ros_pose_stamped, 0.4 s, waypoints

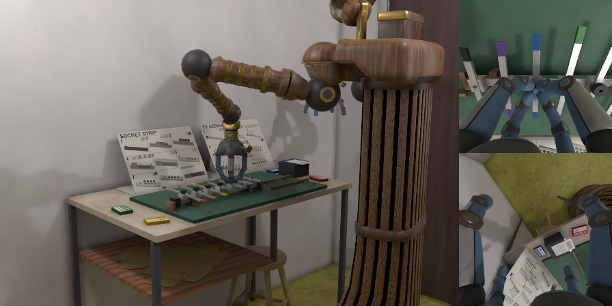R 451 -678 318, 0 0 -100, 0 100 0, 195, tips 0 -110 179, 109 0 179, 0 109 179, -109 0 179. L 531 136 88, 0 0 -100, -51 86 0, 12, tips 0 16 177, 15 -1 178, -1 -16 178, -17 0 179. Base. Camera -612 1918 573, 53 -83 -17, -84 -54 0
right_pose: {position: {x: 0.4505, y: -0.6776, z: 0.3182}, orientation: {x: 0.000, y: -1.000, z: -0.001, w: 0.001}}
right_gripper: {position: 0.1954}
right_thumb: {thumb_x: 0.0000, thumb_y: -0.1096, thumb_z: 0.1789}
right_index: {index_x: 0.1094, index_y: 0.0000, index_z: 0.1790}
right_middle: {middle_x: 0.0000, middle_y: 0.1094, middle_z: 0.1790}
right_ring: {ring_x: -0.1094, ring_y: 0.0000, ring_z: 0.1790}
left_pose: {position: {x: 0.5306, y: 0.1362, z: 0.0879}, orientation: {x: -0.263, y: 0.965, z: -0.001, w: 0.001}}
left_gripper: {position: 0.0123}
left_thumb: {thumb_x: 0.0000, thumb_y: 0.0155, thumb_z: 0.1775}
left_index: {index_x: 0.0153, index_y: -0.0007, index_z: 0.1781}
left_middle: {middle_x: -0.0008, middle_y: -0.0164, middle_z: 0.1783}
left_ring: {ring_x: -0.0165, ring_y: 0.0000, ring_z: 0.1787}
base: {forward: 0.0000, left: 0.0000, turn_left: 0.000}

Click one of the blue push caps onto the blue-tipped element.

right_pose: {position: {x: 0.4505, y: -0.6776, z: 0.3179}, orientation: {x: 0.000, y: -1.000, z: -0.001, w: 0.000}}
left_pose: {position: {x: 0.5299, y: 0.1356, z: 0.0977}, orientation: {x: -0.263, y: 0.965, z: -0.001, w: 0.000}}
left_gripper: {position: 0.0272}
left_thumb: {thumb_x: 0.0000, thumb_y: 0.0225, thumb_z: 0.1785}
left_index: {index_x: 0.0233, index_y: -0.0007, index_z: 0.1781}
left_middle: {middle_x: 0.0002, middle_y: -0.0234, middle_z: 0.1786}
left_ring: {ring_x: -0.0252, ring_y: 0.0000, ring_z: 0.1784}
base: {forward: -0.0001, left: 0.0000, turn_left: 0.000}
